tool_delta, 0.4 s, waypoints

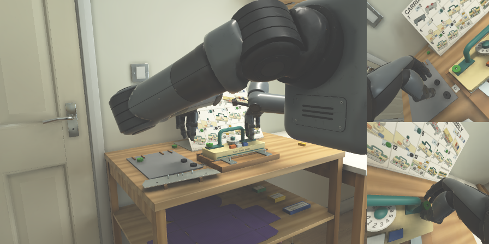R 270 278 1156, 1 100 0, 11 0 99, 31, tips 17 22 124, 26 70 125, 6 70 125, -13 41 61. L 13 236 1014, -1 100 0, 35 1 -94, 31, tips 17 -23 123, 26 -71 125, 6 -71 125, -13 -40 66. Base. Camera 356, -1 18 98, 100 4 0

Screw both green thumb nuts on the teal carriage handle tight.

R500499501501500473501t501501500i501500500m500501500r500499505 L500500500500500500501t500500500i500500499m500500500r500500500 B500500500
